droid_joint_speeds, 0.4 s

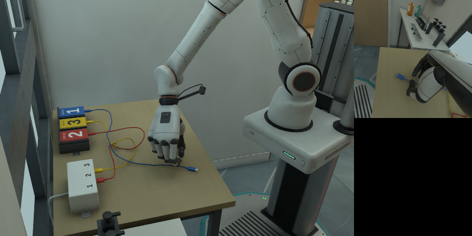R joints 40 26 123 37 57 -129, 442 -143 30, -17 17 -97, 80 60 -4, 3, tips 25 48 154, 25 85 157, 9 62 105, -14 57 94, -31 55 84. Torso joints 526. Base. Camera 1056 572 773, -55 -66 -52, -78 62 4

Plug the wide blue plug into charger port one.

[-0.02, 0.08, 0.10, 0.18, -0.13, -0.14, 0.98, 0.000, 0.000, 0.000, 0.000, 0.000, 0.000, 0.000, 0.000, 0.000, 0.000, 0.000, 0.000, 0.000, 0.000, 0.000, 0.000, 0.000, 0.000, 0.000]
